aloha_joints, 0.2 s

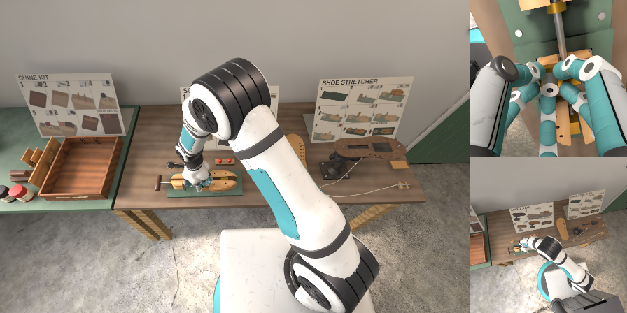R joints -41 46 109 0 25 107, 430 321 65, 0 0 -100, 42 -91 0, 23, tips 0 -20 147, 20 -6 147, 12 17 147, -12 15 147, -17 -6 147. Torso joints 745. Base. Camera 12 188 917, 54 -2 -84, -3 -100 0
[-0.713, 0.806, 1.902, -0.007, 0.430, 1.861, 0.15, 0.000, -0.020, 0.147, 0.020, -0.006, 0.147, 0.012, 0.017, 0.147, -0.012, 0.015, 0.147, -0.017, -0.006, 0.147, 0.745, 0.000, 0.000, 0.000]

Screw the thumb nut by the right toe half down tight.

[-0.713, 0.807, 1.900, -0.006, 0.430, 1.407, 0.16, 0.000, -0.020, 0.147, 0.020, -0.006, 0.147, 0.012, 0.016, 0.147, -0.012, 0.017, 0.146, -0.018, -0.006, 0.147, 0.745, 0.000, 0.000, 0.000]
